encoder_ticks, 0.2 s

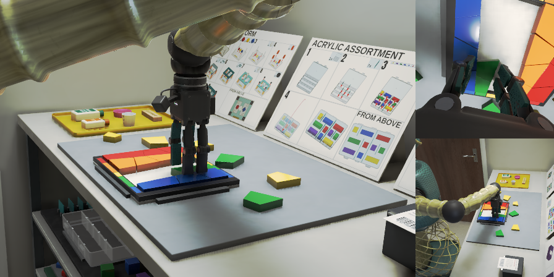R joints 119 42 58 117 -76 -70 -96, 649 -143 904, 1 0 -100, 30 95 0, 49. Torso joints 560. Base. Camera -28 -915 1236, 66 70 -27, 73 -68 3
3402,2528,2706,3384,1183,1249,958,49,560,0,0,2048

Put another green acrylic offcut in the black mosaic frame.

3410,2531,2711,3383,1191,1240,954,49,560,0,0,2048
